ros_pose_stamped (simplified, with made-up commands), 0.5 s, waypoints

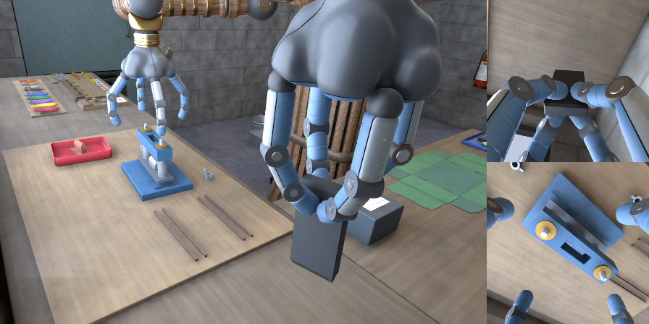R 647 21 1052, 0 0 -100, 15 99 0, 170, tips 0 -92 179, 85 0 179, 0 97 179, -86 0 179. L 745 683 1191, 0 -1 -100, -88 47 0, 17, tips 0 18 178, 17 3 177, -4 -18 178, -19 -4 177. Base. Camera 990 857 1362, -56 -70 -44, -80 60 7
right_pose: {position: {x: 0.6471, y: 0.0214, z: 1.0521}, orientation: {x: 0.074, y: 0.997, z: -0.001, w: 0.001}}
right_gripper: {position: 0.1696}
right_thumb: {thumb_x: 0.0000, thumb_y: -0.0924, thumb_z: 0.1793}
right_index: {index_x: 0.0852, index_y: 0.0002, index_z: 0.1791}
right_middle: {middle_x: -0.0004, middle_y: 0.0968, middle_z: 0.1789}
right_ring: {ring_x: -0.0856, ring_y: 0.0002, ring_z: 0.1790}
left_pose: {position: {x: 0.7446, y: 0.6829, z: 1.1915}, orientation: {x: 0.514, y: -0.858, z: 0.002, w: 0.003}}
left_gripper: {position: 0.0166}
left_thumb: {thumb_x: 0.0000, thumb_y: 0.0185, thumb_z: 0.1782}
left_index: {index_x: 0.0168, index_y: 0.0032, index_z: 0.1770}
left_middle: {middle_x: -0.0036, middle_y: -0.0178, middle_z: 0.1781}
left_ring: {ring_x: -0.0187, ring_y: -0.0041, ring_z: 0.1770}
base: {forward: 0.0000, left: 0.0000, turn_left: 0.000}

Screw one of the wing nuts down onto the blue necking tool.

right_pose: {position: {x: 0.6254, y: -0.0747, z: 1.0421}, orientation: {x: 0.247, y: 0.969, z: -0.002, w: 0.000}}
right_gripper: {position: 0.1345}
right_thumb: {thumb_x: 0.0000, thumb_y: -0.0778, thumb_z: 0.1794}
right_index: {index_x: 0.0631, index_y: 0.0002, index_z: 0.1791}
right_middle: {middle_x: -0.0004, middle_y: 0.0738, middle_z: 0.1788}
right_ring: {ring_x: -0.0626, ring_y: 0.0002, ring_z: 0.1790}
left_pose: {position: {x: 0.7442, y: 0.6813, z: 1.1947}, orientation: {x: 0.519, y: -0.854, z: -0.002, w: -0.001}}
left_gripper: {position: 0.0019}
left_thumb: {thumb_x: -0.0030, thumb_y: 0.0016, thumb_z: 0.1681}
left_index: {index_x: 0.0015, index_y: -0.0106, index_z: 0.1679}
left_middle: {middle_x: 0.0113, middle_y: 0.0022, middle_z: 0.1660}
left_ring: {ring_x: -0.0017, ring_y: 0.0112, ring_z: 0.1669}
base: {forward: 0.0003, left: 0.0001, turn_left: 0.001}
